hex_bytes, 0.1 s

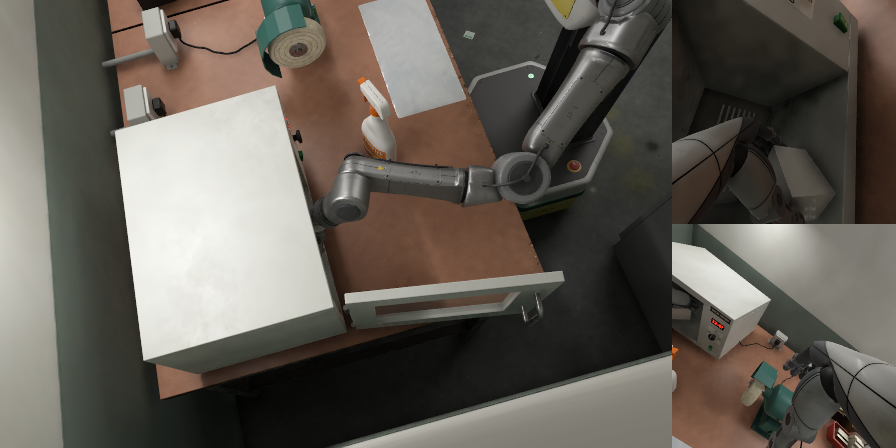R -68 826 949, 0 100 0, -97 0 -25, 104, tips 9 -10 133, 25 112 135, 7 113 135, -11 113 131. L -211 1170 380, -19 87 -46, 92 0 -38, 83, tips 10 0 134, 25 -101 136, 6 -99 136, -11 -98 131. Camera 2015, -10 93 35, 99 11 0

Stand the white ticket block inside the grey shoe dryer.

80080080080080080000080080080080080080080080080080080080085D8037B28008008003057FD8167FA8027E98018007EC8008007EA800
